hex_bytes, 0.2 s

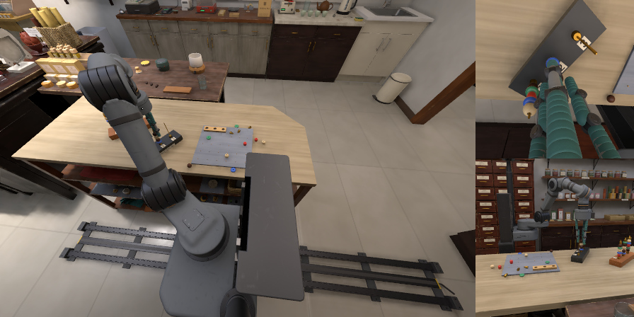R -406 550 555, 0 100 1, 72 -1 70, 30. Camera 661, 0 81 59, 100 0 0

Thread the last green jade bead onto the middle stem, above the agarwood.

800803745800800800C47
